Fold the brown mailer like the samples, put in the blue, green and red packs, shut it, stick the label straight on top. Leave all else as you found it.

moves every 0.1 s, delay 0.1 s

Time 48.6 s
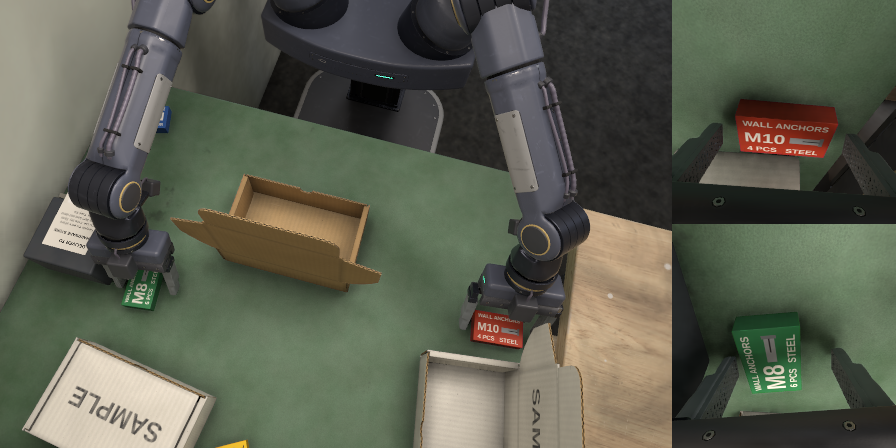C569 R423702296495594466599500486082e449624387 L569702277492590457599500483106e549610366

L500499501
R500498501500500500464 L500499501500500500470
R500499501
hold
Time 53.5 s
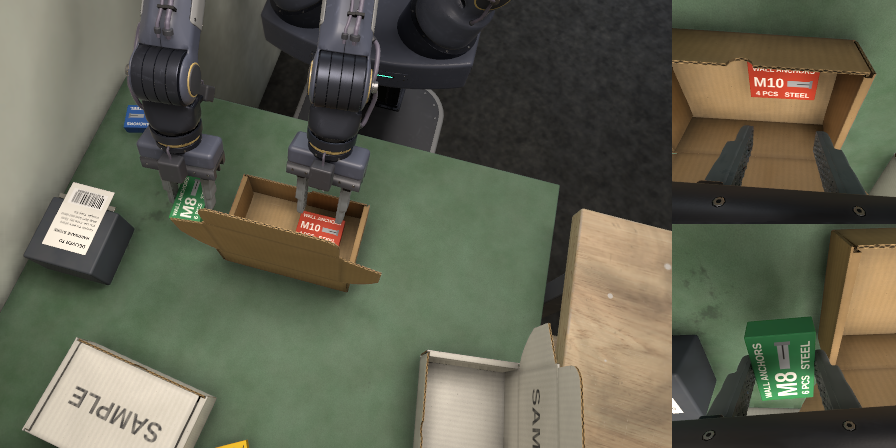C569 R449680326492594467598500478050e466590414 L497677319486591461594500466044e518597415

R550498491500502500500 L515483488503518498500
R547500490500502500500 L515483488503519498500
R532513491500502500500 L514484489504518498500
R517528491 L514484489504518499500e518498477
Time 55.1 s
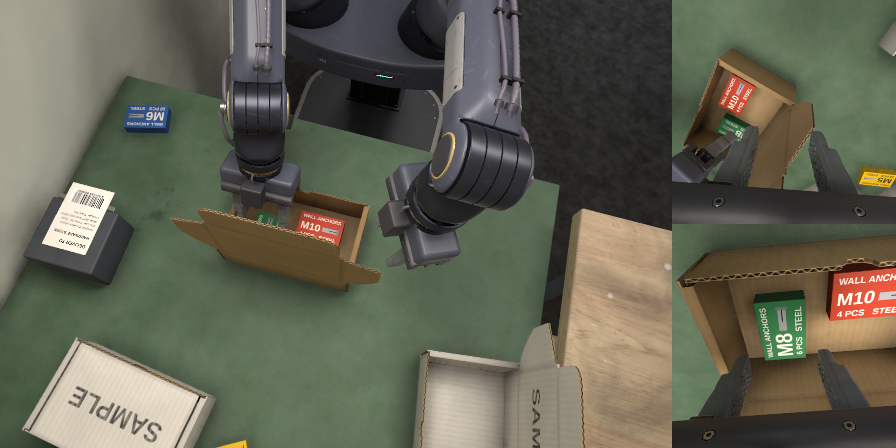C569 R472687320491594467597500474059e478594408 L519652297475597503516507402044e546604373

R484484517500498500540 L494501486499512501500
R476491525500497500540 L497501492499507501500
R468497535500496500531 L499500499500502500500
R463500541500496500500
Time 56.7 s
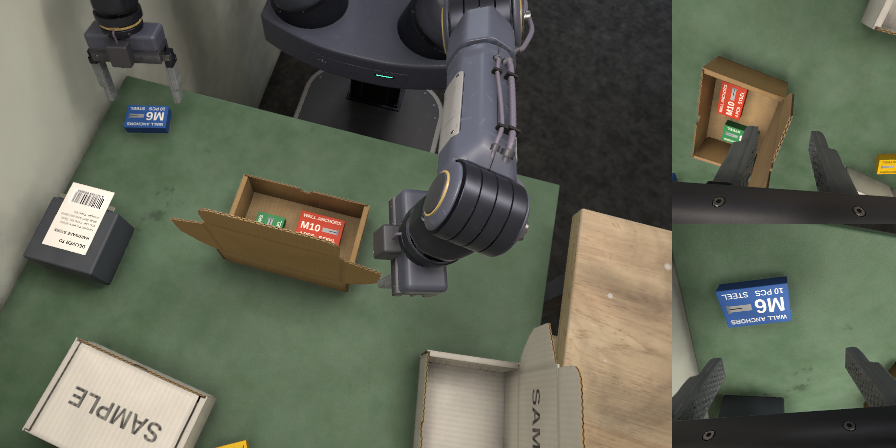C569 R415681380499594466600500496106e446581458 L518652292476597507500507400044e549619360

R493499509
hold
hold
hold
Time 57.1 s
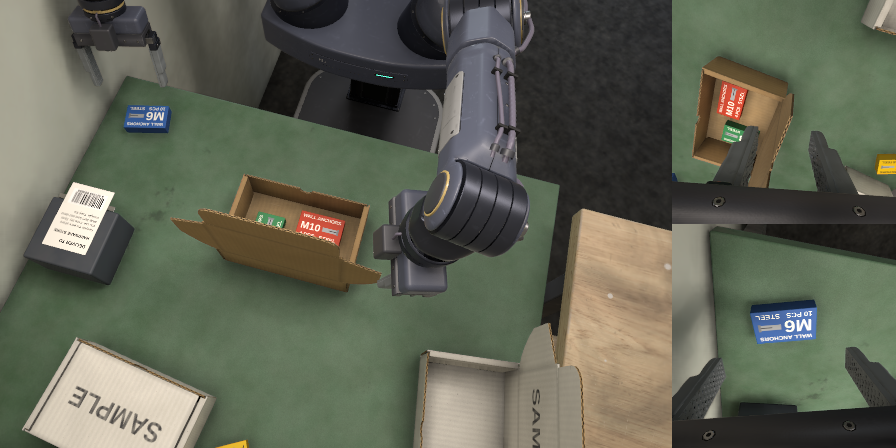C569 R411681384499594466600500497106e446581459 L518652292476597507500507400044e549619360

hold
R501517495
R501535489
R501541488
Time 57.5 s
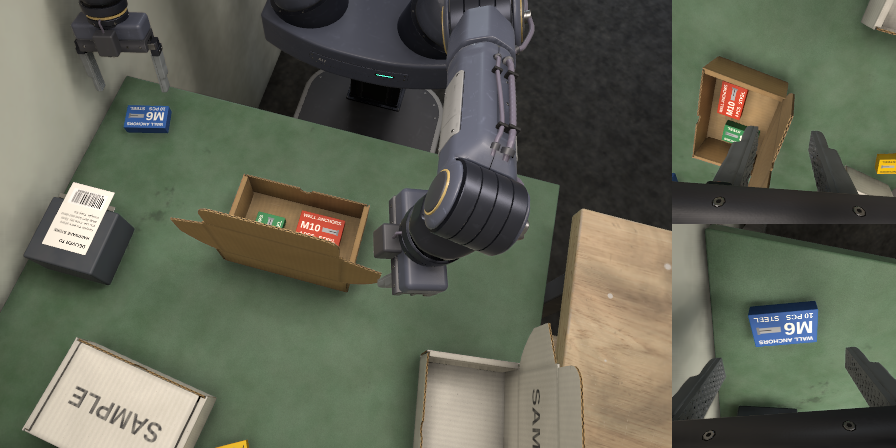C569 R411686382499594466600500497106e445582456 L518652292476597507500507400044e549619360

R501536491
R501530496
R500523500
R500512501
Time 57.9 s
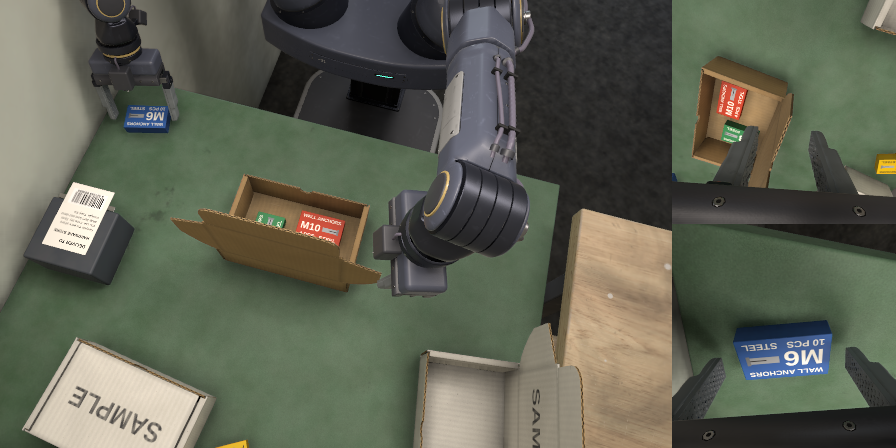C569 R411702379499594466600500497106e439586440 L518652291476597507500507400044e549619360

R501503501
hold
R501499501500500500469
hold
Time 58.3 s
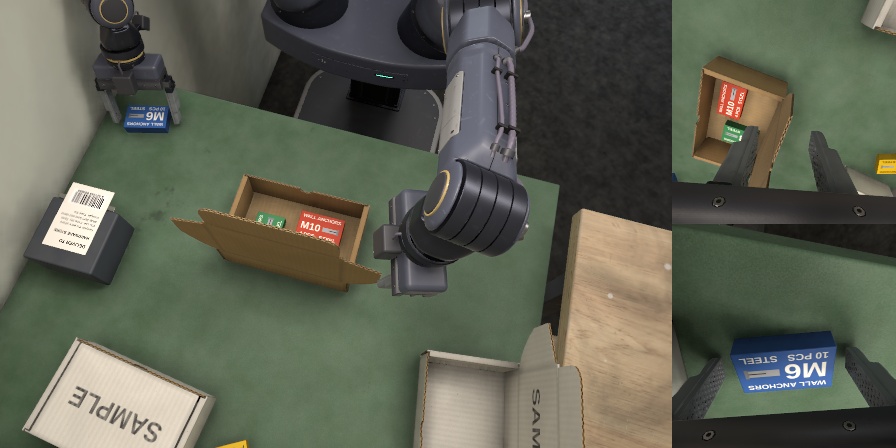C569 R411704379499594466600500497106e439587440 L518652292476597507500507400044e549619360

hold
hold
hold
hold
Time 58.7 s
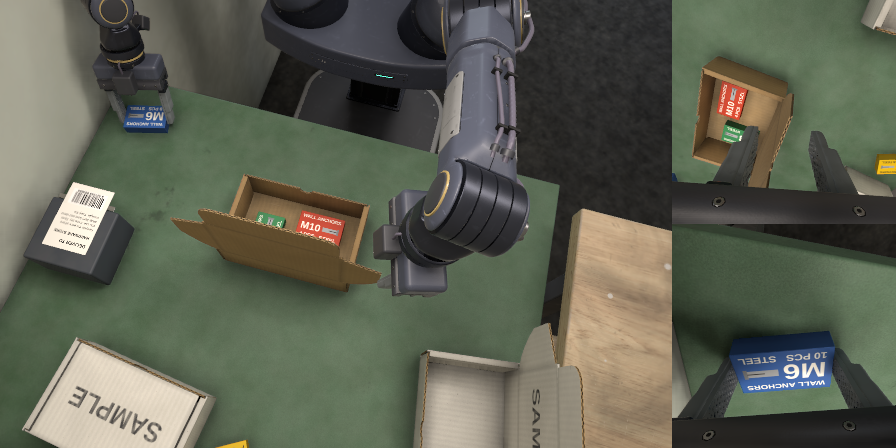C569 R411704379499594466600500497080e439587440 L518652292476597507500507400044e549619360

R500495501
R500477505500500500495
R501458509
R502449512
R501451512
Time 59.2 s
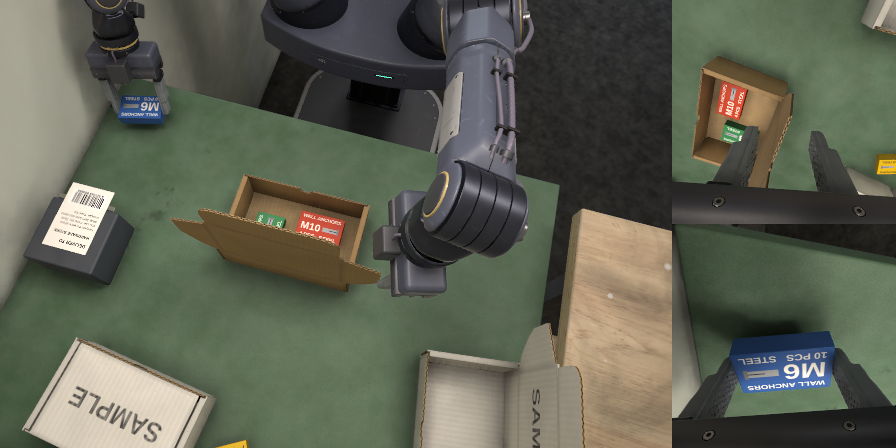C569 R411692382499594466600500497079e444582452 L518652292476597507500507400044e549619360

R500469508
hold
hold
hold
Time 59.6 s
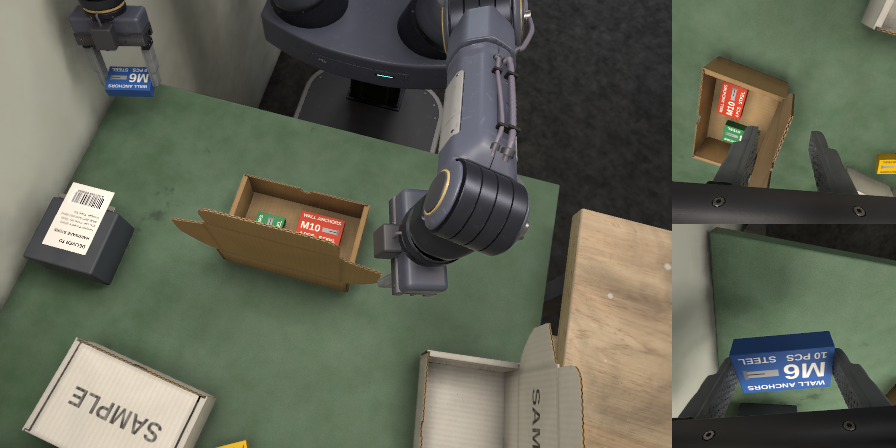C569 R411681384499594466600500497079e446581459 L518652292476597507500507400044e549619360

hold
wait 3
R502498500
hold
hold
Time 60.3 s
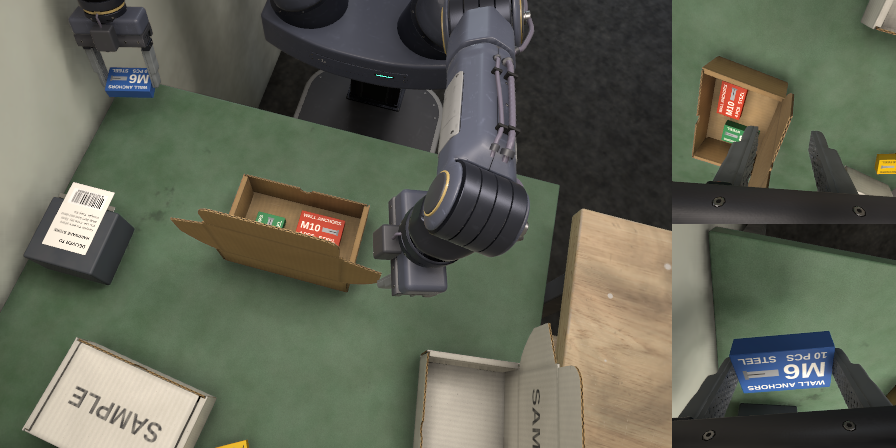C569 R412681384499594466600500497079e446581459 L518652292476597507500507400044e549619360

hold
R517498486499501500500
R534498471500503501500
R542498464500504501500e508498477
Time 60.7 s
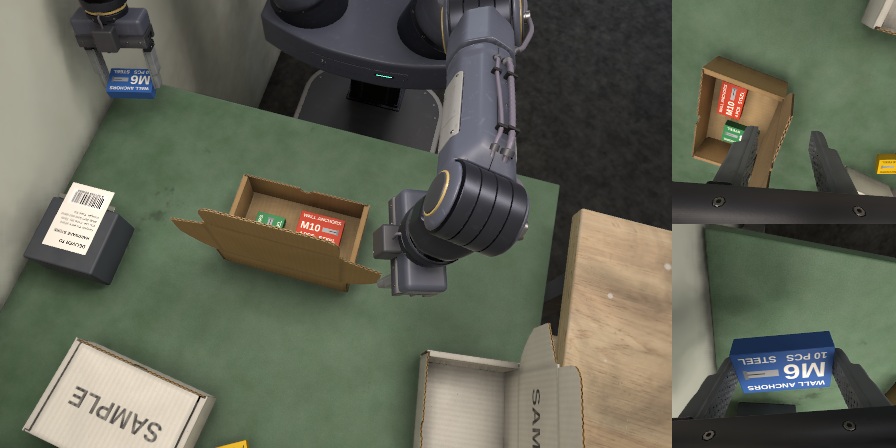C569 R414681382499594466600499497079e446581458 L517652292476597507500507400044e549619360

R543498464500503500500e511498474
R541498465499503500500e513499473
R541498465499503500500
R541497465499503500500
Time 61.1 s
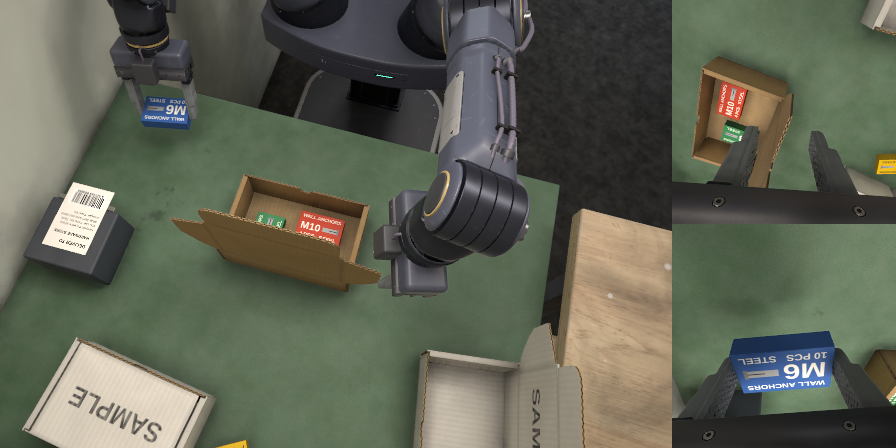C569 R434681364496594466600501491079e452581445 L518652291476597507500507400044e548619360

R542497464500504499500
R541498465500504499500
R541498465500503500500
R540498466499503500500
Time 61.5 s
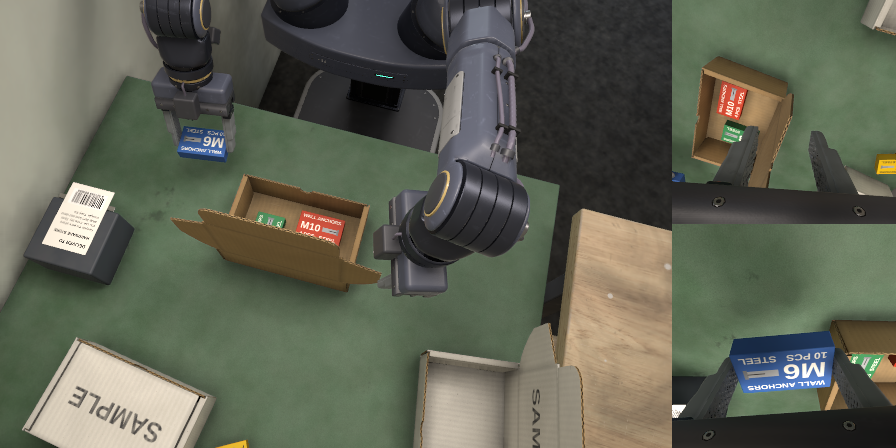C569 R449681350495594467599500486079e459581434 L518652291476597507500507400044e548619360

R541498465499503500500
R541498465499503500500
R541498465500503500500
R540498465500504500500
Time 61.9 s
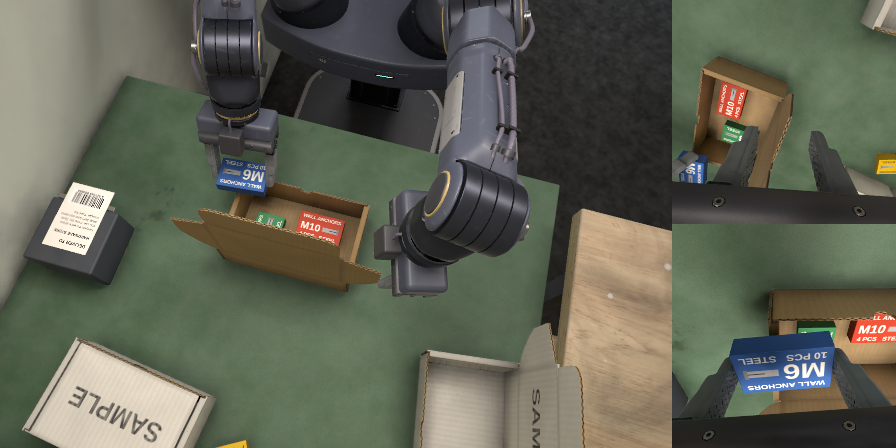C569 R469680332493594467598500481079e474586419 L518652291476597507500507400044e548619360

R540498464499504500500
R540498465499503500500
R537500467499503500500
R527513473
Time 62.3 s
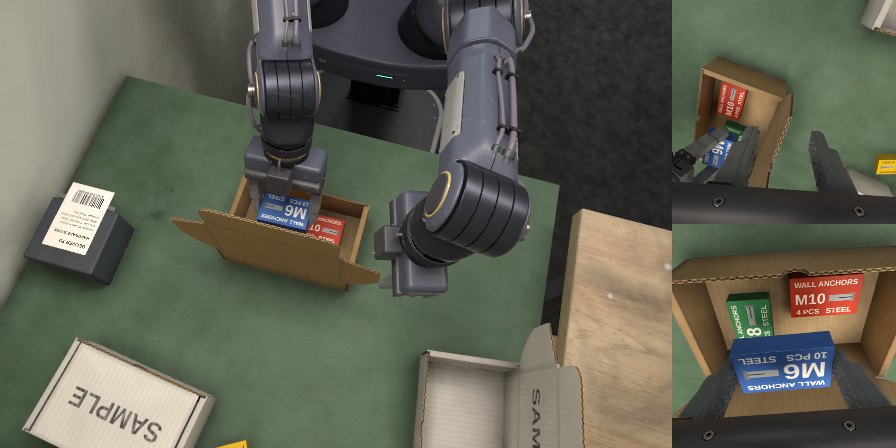C569 R486680317491594467597501475079e486595407 L518652291476597507500507400044e548619360

R516529480
R504541487500501499500
R498545492e507524479
R497536497
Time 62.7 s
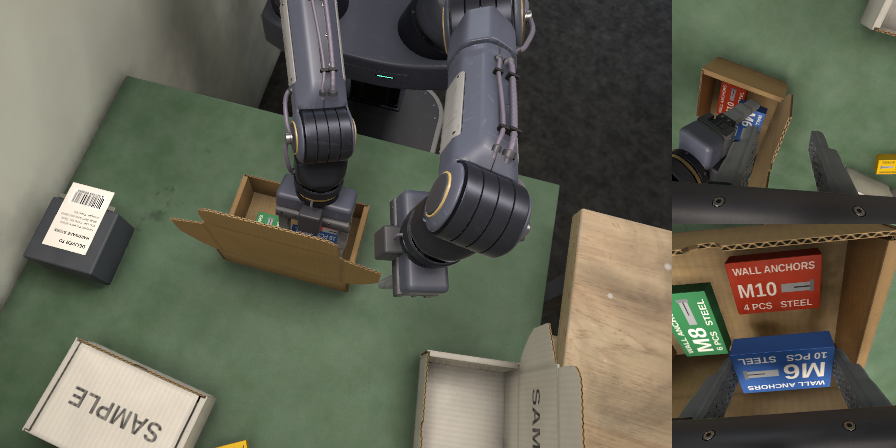C569 R492694308491594468596500473079e491606397 L518652291476597507500507400044e548619360

R499523500499500500510
R500509501499500500509
hold
R499500502
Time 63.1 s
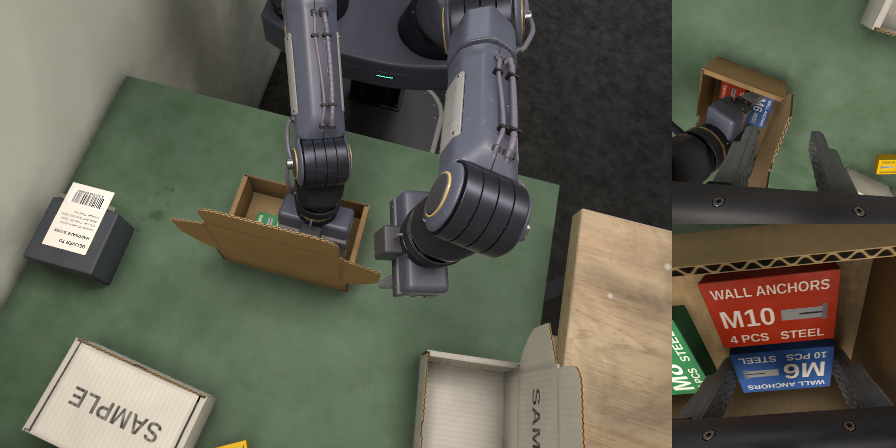C569 R492703307491594467596500473089e492608395 L518652291476597507500507400044e548619360

R499497502
R500482503
R501465505
R501458506
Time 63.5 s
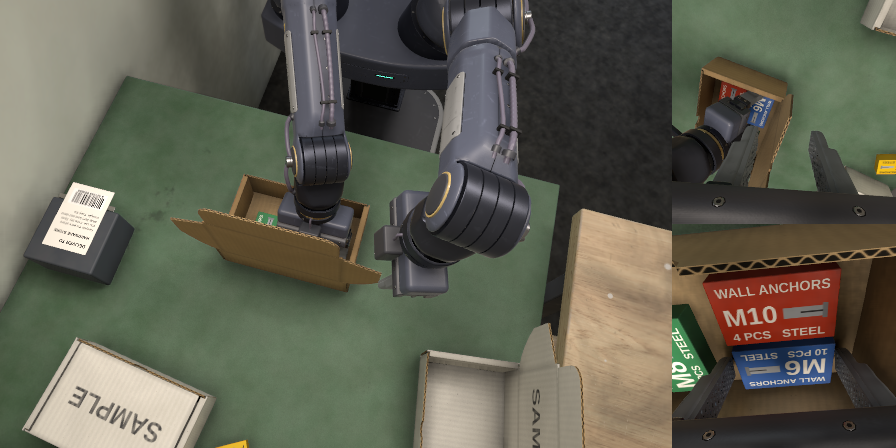C569 R492700308491594467596500473088e491607396 L518652291476597507500508400044e548619360

R500458505500499500460
R494461504500496500460
R487467504499492499470
R478475506498487498500
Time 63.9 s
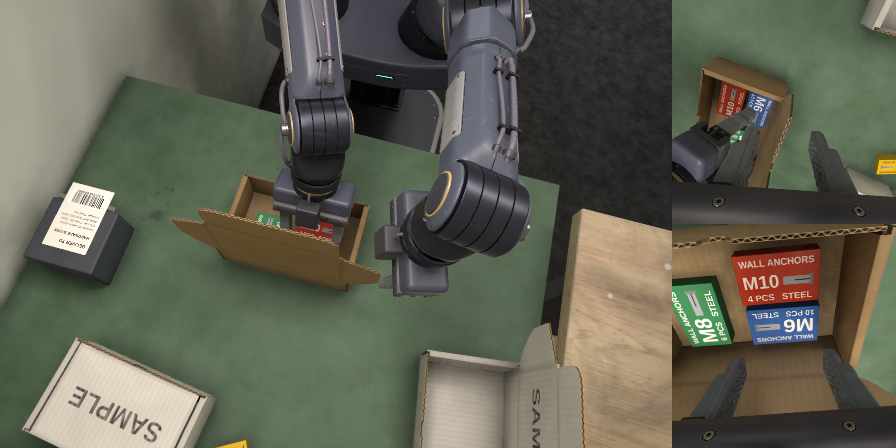C569 R491683310492594467597500476060e488599402 L518652291476597507500507400044e548619360

R473483507498484498500
R471486507497483498500
R470486508497482498500
R471486508497482497500
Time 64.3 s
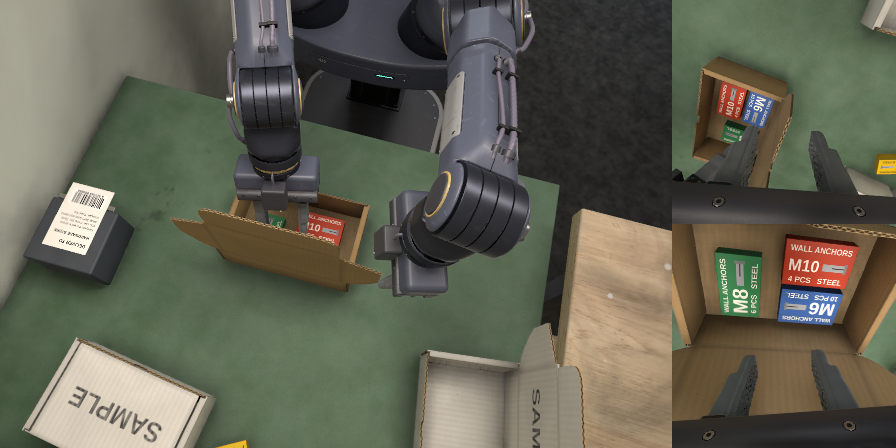C569 R479673312504592462600496501044e470593409 L518652291476597507500507400044e548619360

R470486508497481497500
R470486508497481498500
R472487508498482498500
R472487508498482498500
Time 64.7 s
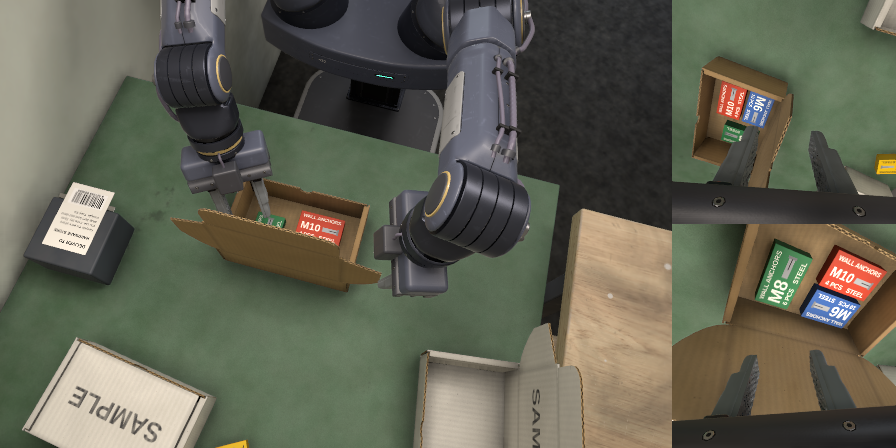C569 R466667315518591461596493529044e455592414 L518652291476597507500507400044e548619360

R471486509497482498500
R470485509497482498500
R472487509497482498500
R472487509497482497500
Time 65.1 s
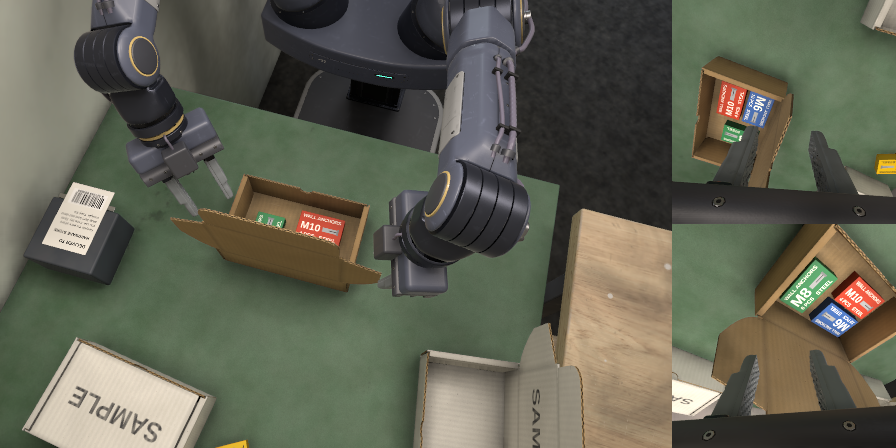C569 R455662318529589464586492550044e446594416 L518652291476597507500507400044e549619360

R473487508498482497500
R476490502498482499500
R481494494498481499500
R488498486499482499500
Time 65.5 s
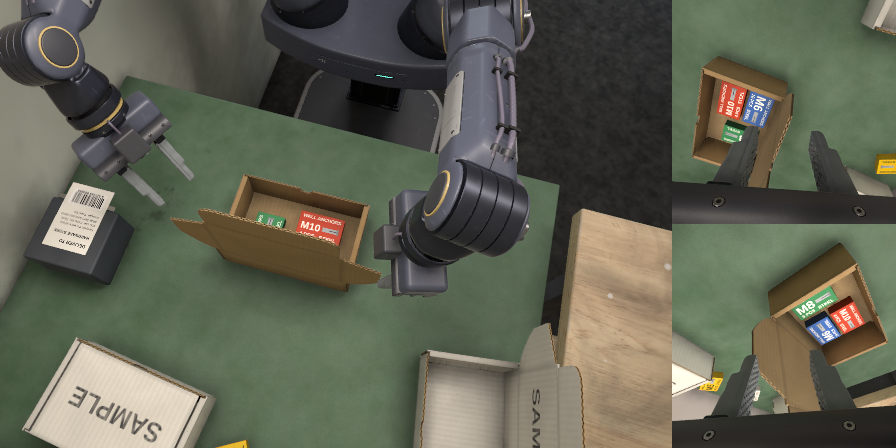C569 R442657320542586471567492574044e436602412 L518652291476597507500507400044e548619360

R492501482500483500500
R498502488500490500500
R500500496500496500500
hold
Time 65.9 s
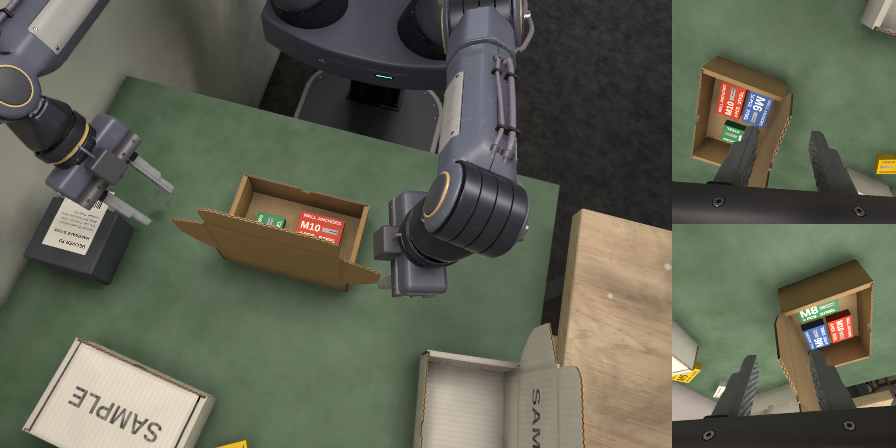C569 R439658314548586481550491586044e436614400 L518653291476597507500507400044e548619360

R501499501
hold
hold
R508512498500501500486 L497514502501500500486
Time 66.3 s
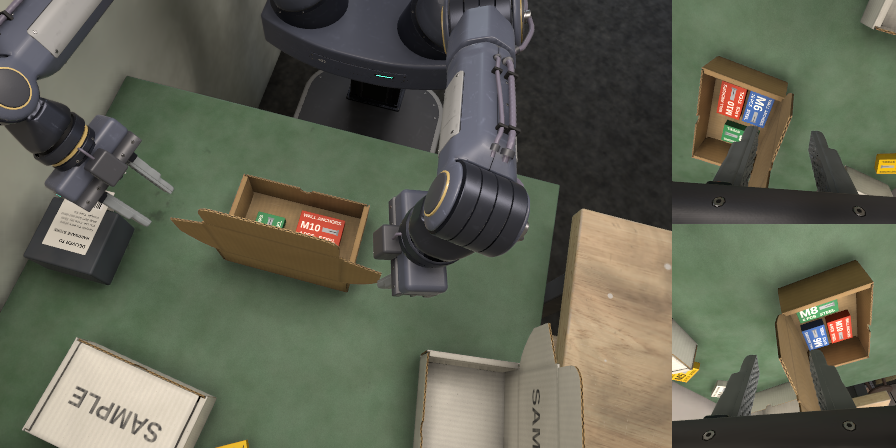C569 R439657314548586481550492586044e436614400 L518652291476597507500507400044e548619360

R515525495 L493528502
R517529495501500500500 L492533502501500500500
R514523496 L494526503
R509513498 L497516503
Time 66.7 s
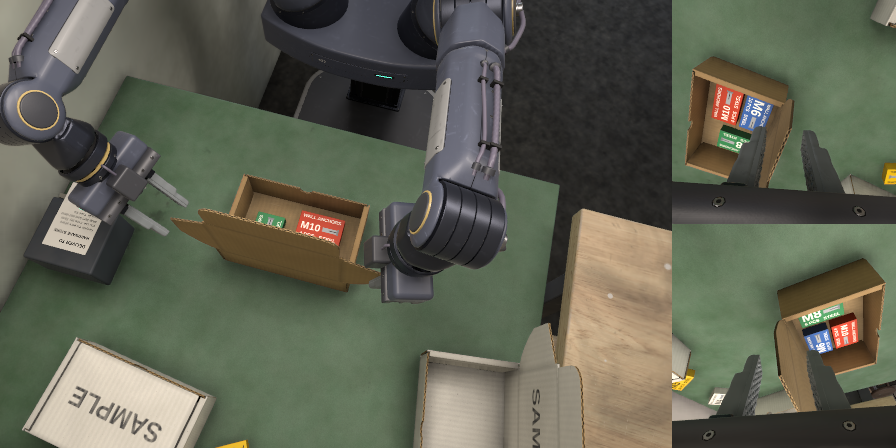C569 R444666312548586481550491586032e437614400 L515662292476597509500509400030e545617363

hold
hold
R501499501499500500470 L501499501500500500470
hold
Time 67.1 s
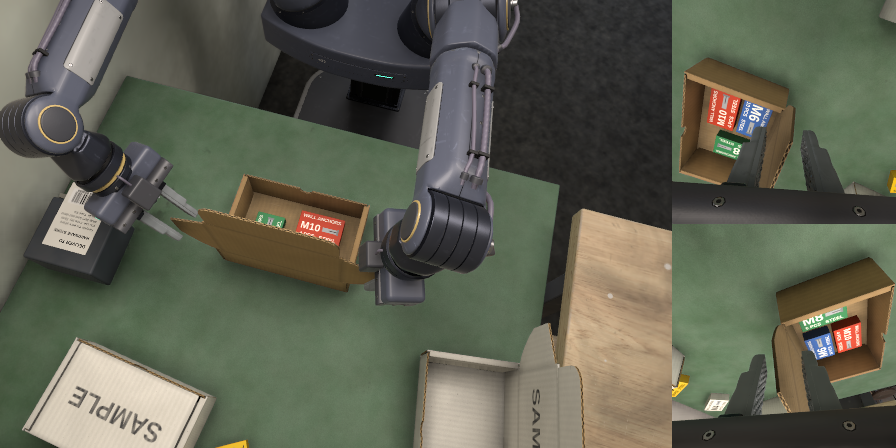C569 R446669312548586481550491586030e437615399 L514666292476597509500509400030e544616364

R500499501500500500500
hold
hold
hold
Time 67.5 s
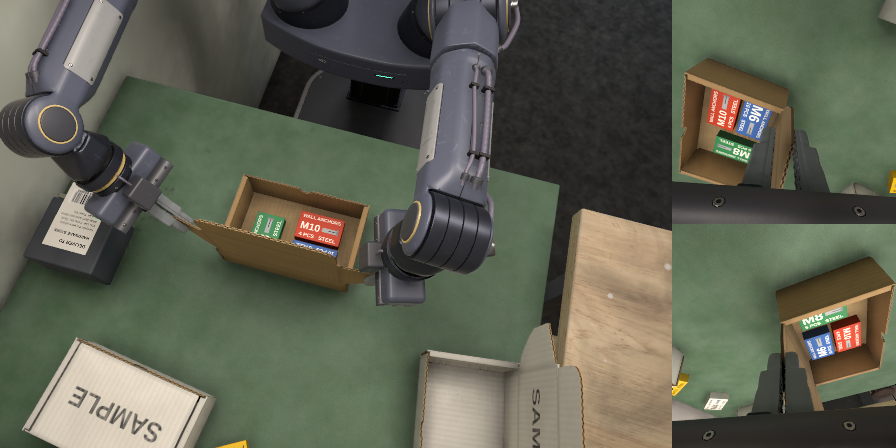C569 R446669312548586481550491586003e437615399 L514666292476597509500509400008e544616364

R501500502499501501500 L501500502499499500500
R502500505496504502500 L501500506496496501500e492482516
R503500509492508503500 L502500510492492502500e490468530
R505501511490511503500 L502501513490489502500
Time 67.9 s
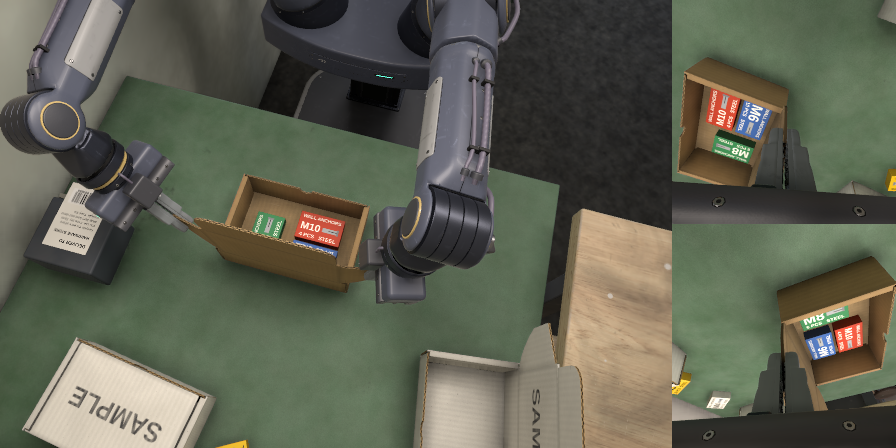C569 R446669312547585478552494585002e437612402 L514666293475597506501506400002e543612367

R506502512490513503500 L502501514490487502500
R506502512491516502500 L502502514491484503500
R507503511491517501500 L501502514492483503500
R507503510491517501500 L501503513493483504500
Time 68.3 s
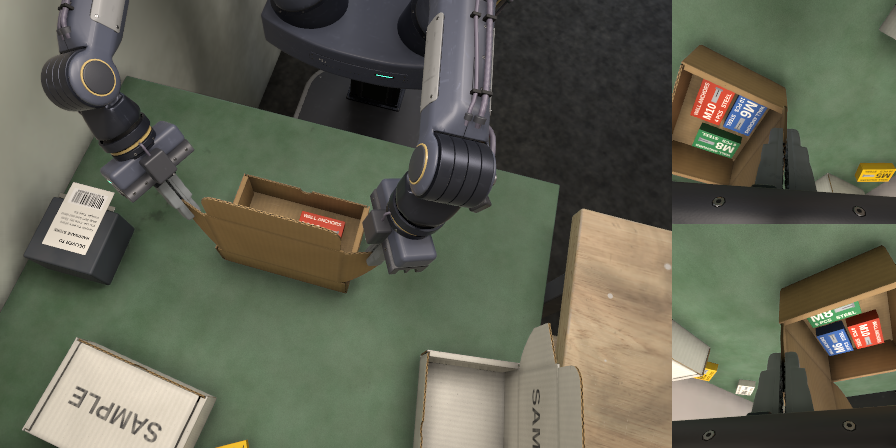C569 R448670317537582457568507573002e437598417 L515666298472595486521492402002e541598383

R508504510491517500500 L500503513493482504500
R508504509492517499500 L499504512494482505500e493489527
R508505508493517498500 L499504511495483505500
R509505507492517498500 L498504511495482505500
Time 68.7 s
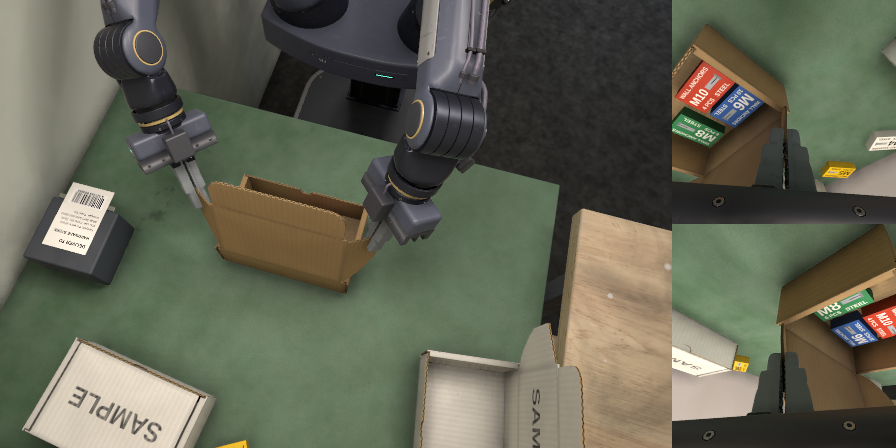C569 R452671321522574437586516549002e441590428 L515668304471590467548484414002e539589398

R509505507492517497500 L498504510495482506500
R509505505494517496500 L497503509497483506500
R509504503496517495500 L497502507499483506500
R510504502498518495500 L496501506500482506500
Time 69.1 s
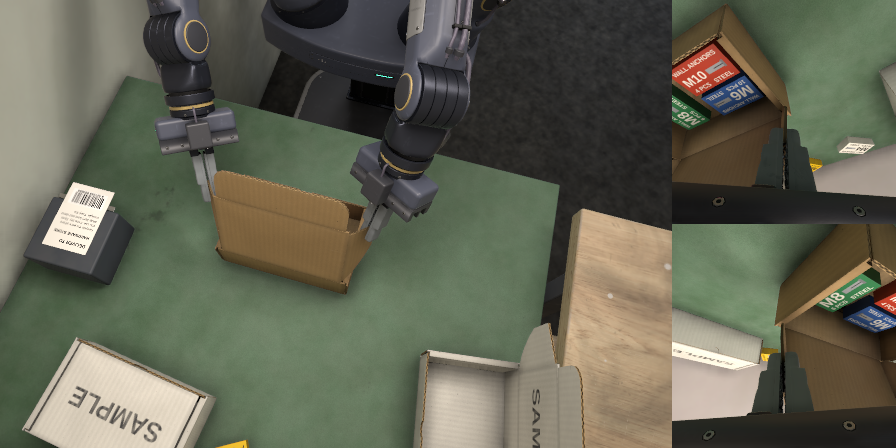C569 R455673324507566425596516522002e450586430 L513670308473585454571485431002e536588407

R510503501499518494500 L495500505501481505500
R510503501499517494500 L495500504502482505500e475510513
R509503500499517494500 L495500504502482506500e475512512
R510503500498517494500 L495501504501482506500
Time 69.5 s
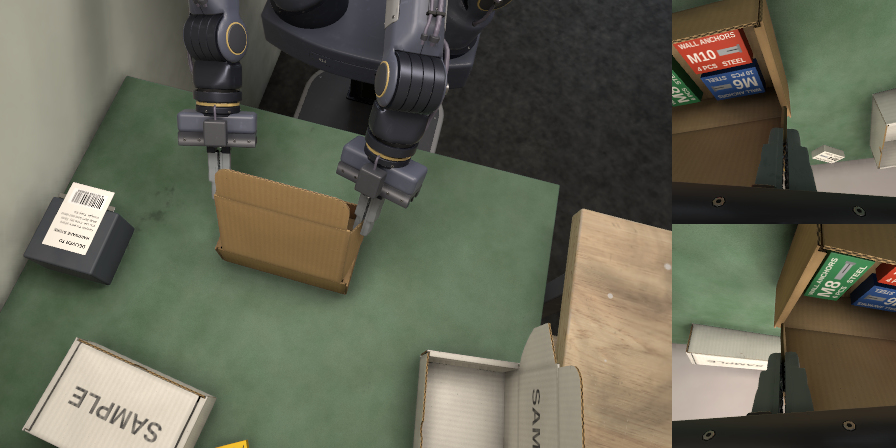C569 R458674324493564423600509498002e465583427 L511670310479583449586491449002e530590411

R510504501495516495500e538503491 L495502505498483507500
R510507502492514497500e521504491 L496504506494485508500
R508509503488512498500e504506487 L497507508490488508500
R506511505487507500500e494508484 L499509509488493507500
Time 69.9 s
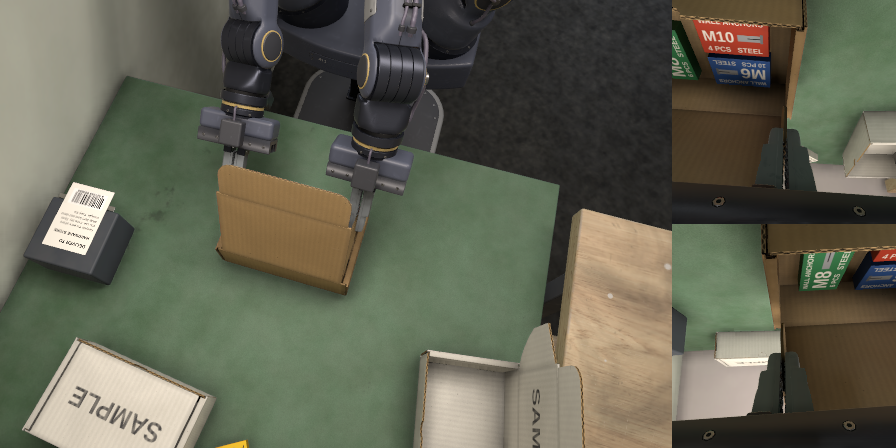C569 R461675325478558421596501473002e481584425 L509672312483579442596500473002e522593418

R503511505488501502500e490508482 L502509508488498504500
R501510504490497504500 L505512507490502501500
R501508503493496504500 L505507505492504499516
R502505501497497502500 L503503503496503499500
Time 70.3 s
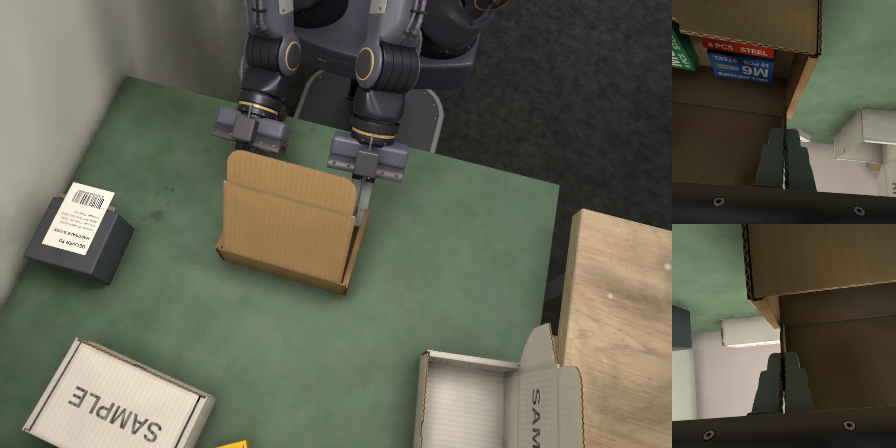C569 R462678327473540413595498470002e477587418 L509676315481566427597503477002e536586415

hold
hold
L502495506501500500522
L507483519501501499500
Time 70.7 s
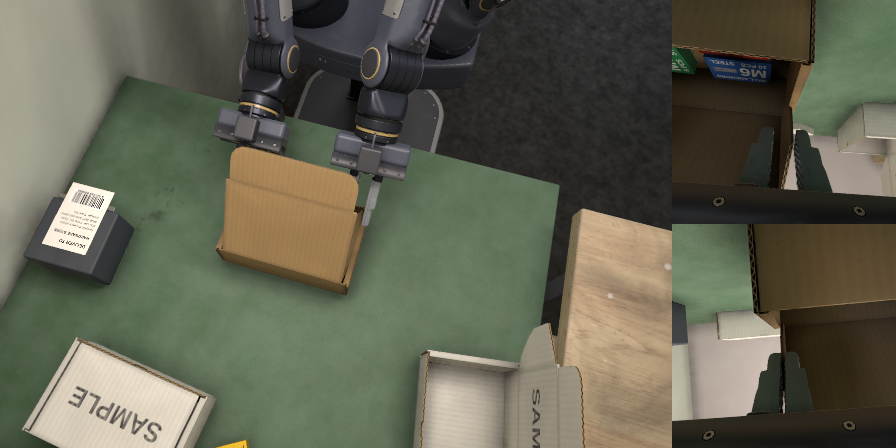C569 R462679327474537411596499472002e476588416 L510676315480563425597501475024e544583411

R501503500499500500500 L511475527502504498500
R501507501495500501500 L513477522504510496500
R502510502491500502500 L517482514505514494500
R502511502489500503500 L518485510506516493500
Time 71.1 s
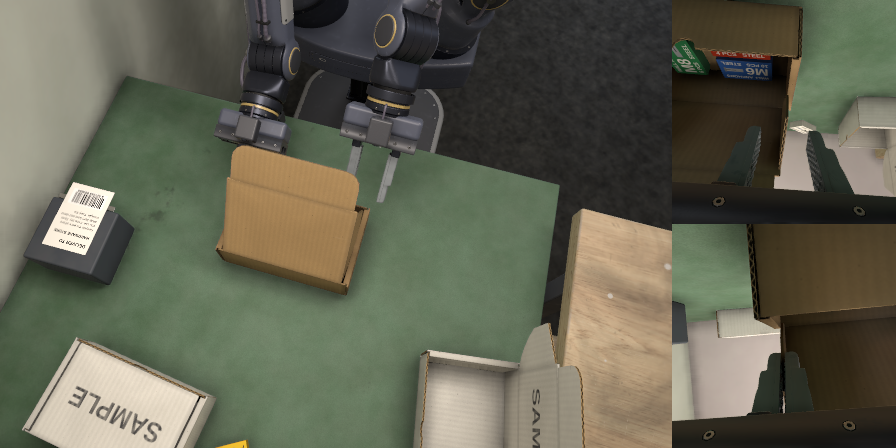C569 R462681328473530408596499472002e478592410 L515667324475567430594498465040e546580426

R502510502491499502500 L516485509507516493500
R501506501496499501500 L513485508507516493500
L509485505506516492540
R501502499501500499500 L501485501506516492540
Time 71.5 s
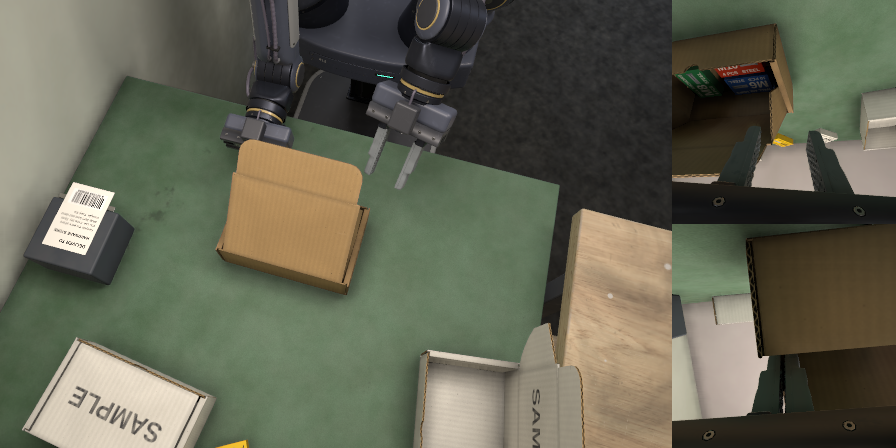C569 R462683329473518406596499472002e480597404 L521661328467576444582493443040e552578428

L494485497507516493540
L488485494507516493540
L484486493506516493540
L481488493506516493540
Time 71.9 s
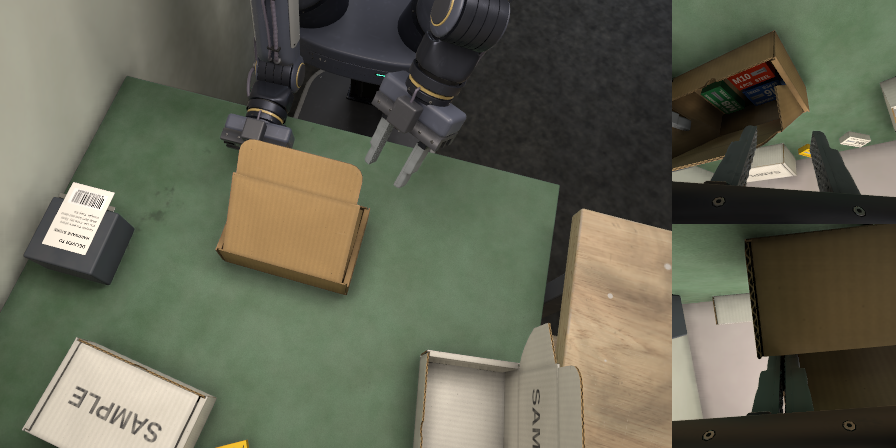C569 R462683329472518406596499472002e480597404 L518655326465585460565491424061e549580421

L479491492506516493532
L475495492507516493500e478513472
L473499492507516493500e476516470
L472501491506516493500e478518469
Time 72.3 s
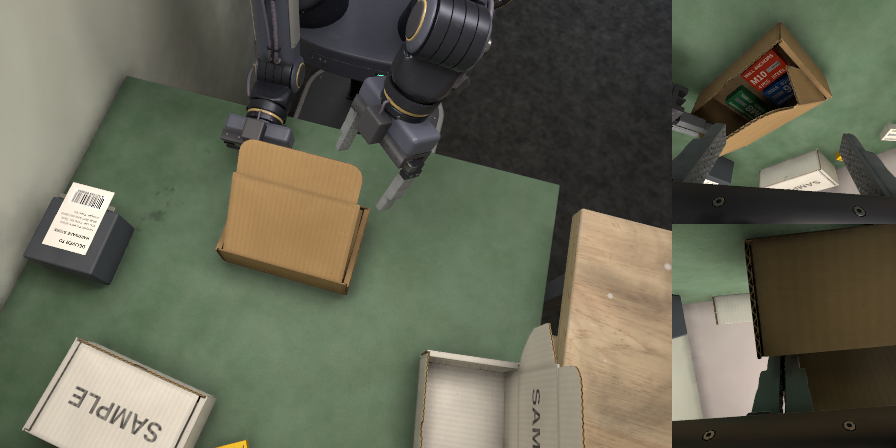C569 R462683329472518406596499472002e480597404 L508652322467592477544494410100e541585410

L471502491506517493500e478521467
L472503491506516494500e479524466
L476502493505514495500
L487501497503508497500
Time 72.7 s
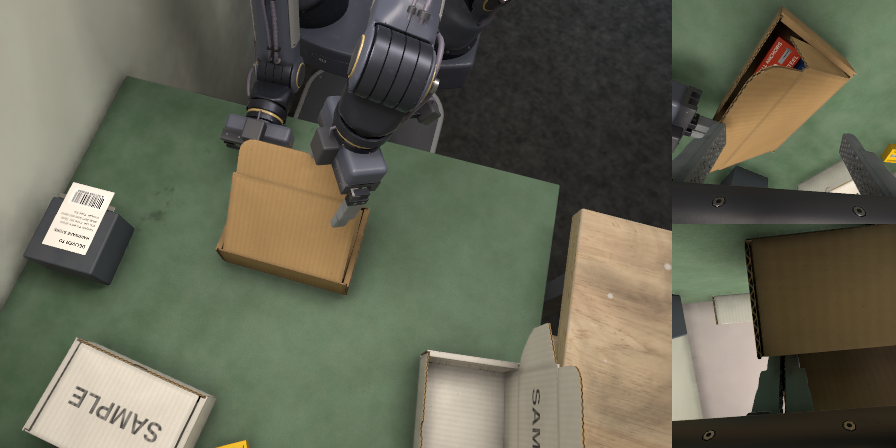C569 R462683329473518406596499472002e480597404 L496653318473596493521499402100e532594396

hold
hold
hold
L501512505
